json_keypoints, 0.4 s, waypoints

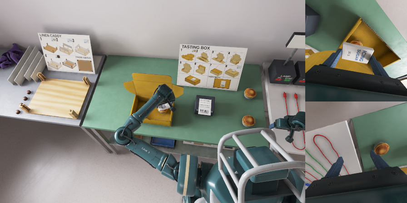R 396 -270 145, 21 0 -98, 1 100 0, 81. L 455 377 167, 19 8 -98, -45 89 -1, 84. Base. Camera -118 247 1220, 48 17 -86, 18 -98 -9
{"right": {"points": [370.7, -269.7, 262.6, 395.8, -320.7, 145.4, 396.5, -219.3, 145.3]}, "left": {"points": [432.9, 367.8, 284.7, 432.0, 423.8, 166.6, 478.9, 330.9, 168.0]}, "base": [0.0, 0.0, 0.000]}

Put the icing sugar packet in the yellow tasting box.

{"right": {"points": [370.8, -269.7, 262.5, 395.9, -320.8, 145.4, 396.5, -219.4, 145.1]}, "left": {"points": [450.8, 481.0, 264.3, 469.8, 534.2, 146.9, 483.3, 433.1, 147.5]}, "base": [0.0, 0.2, 0.000]}
